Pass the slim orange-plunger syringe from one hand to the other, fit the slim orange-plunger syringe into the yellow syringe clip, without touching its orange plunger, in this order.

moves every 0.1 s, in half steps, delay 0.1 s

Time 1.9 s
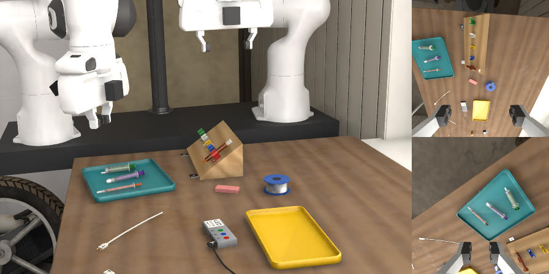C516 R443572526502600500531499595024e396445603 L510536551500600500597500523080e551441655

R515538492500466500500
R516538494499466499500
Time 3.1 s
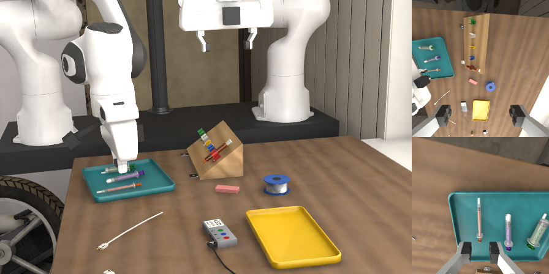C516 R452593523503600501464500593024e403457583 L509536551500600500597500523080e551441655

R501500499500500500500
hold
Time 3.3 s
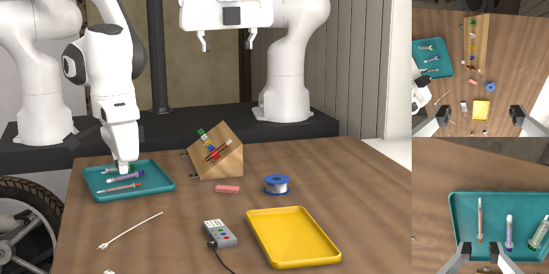C516 R452593522503600501464500593024e403457583 L509536551500600500597500523080e551441655

R500500500
R500510500
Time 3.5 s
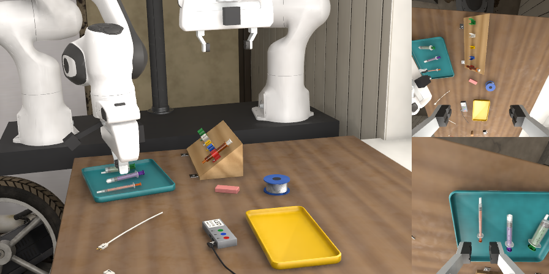C516 R452593522503600501464500593024e403457583 L509536551500600500597500523080e551441655

R500522500
R500536500
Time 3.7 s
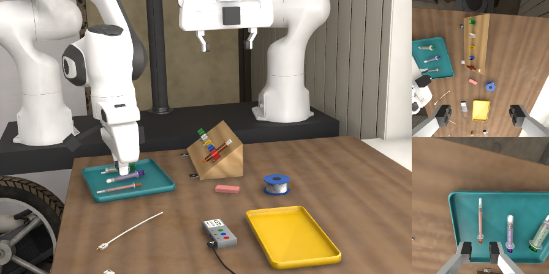C516 R452595522503600501464500593024e404458582 L509536551500600500597500523080e551441655

R499540499
R499536499
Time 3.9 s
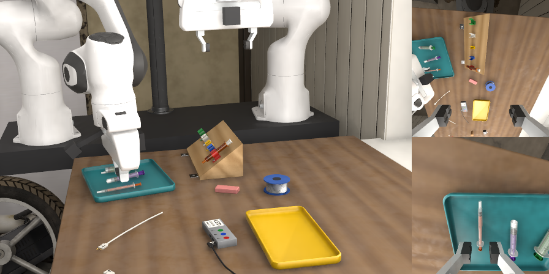C516 R452599522503600501464500593024e405461579 L509536551500600500597500523080e551441655

R500526500
R501514499
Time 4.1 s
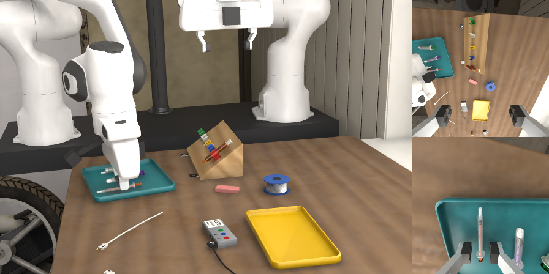C516 R452602522503600501464500593024e406463577 L509536551500600500597500523080e551441655

R500506500
hold
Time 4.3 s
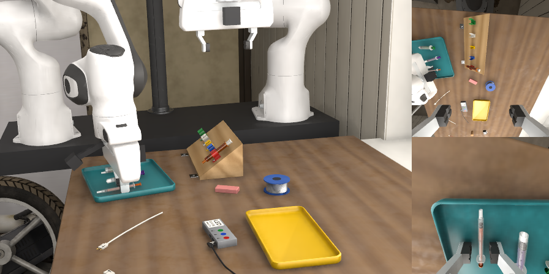C516 R452603522503600501464500593024e406463577 L510536551500600500597500523080e551441655

hold
R500498500500500500476
hold
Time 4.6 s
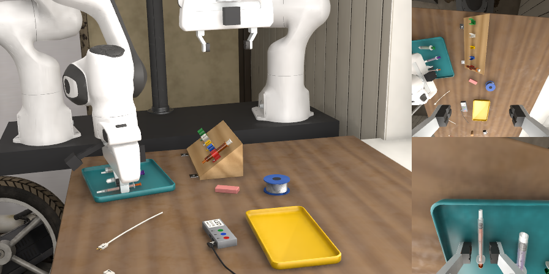C516 R452603522503600501464500593024e406463577 L509536551500600500597500523080e551441655

hold
hold
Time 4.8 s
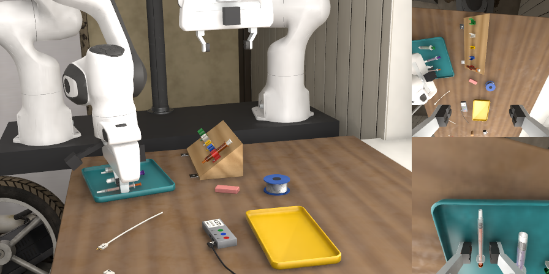C516 R452603522503600501464500593020e406463577 L509536551500600500597500523080e551441655

hold
hold
